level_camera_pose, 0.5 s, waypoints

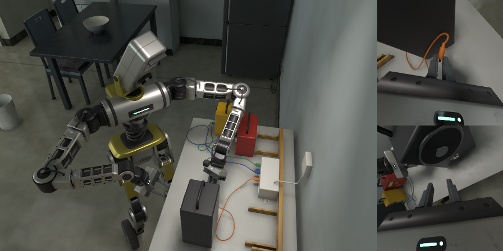R -136 1055 792, 60 78 14, -47 49 -74, 32. L 58 1161 860, -31 77 -56, -54 34 77, 11. Base. Camera 1274, -2 66 75, 100 3 0
R466764448560578514453549426032 L514790465469577444446534577011 B500500500

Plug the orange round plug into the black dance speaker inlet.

R471772458563571530464561429032 L501789466462569438474556579000
